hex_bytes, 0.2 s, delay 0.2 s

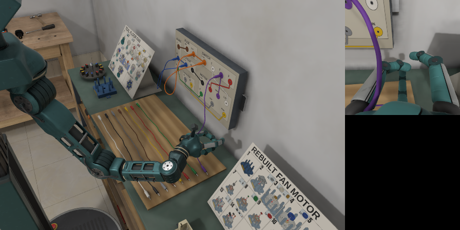R 188 751 768, 89 12 44, 34 47 -82, 28, tips 0 13 136, 24 14 153, -24 14 153. Base. Camera 1766, 1 63 77, 100 -2 0

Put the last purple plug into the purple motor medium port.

7F28398057D07D5979CE18008087F3800800800800800800800800800
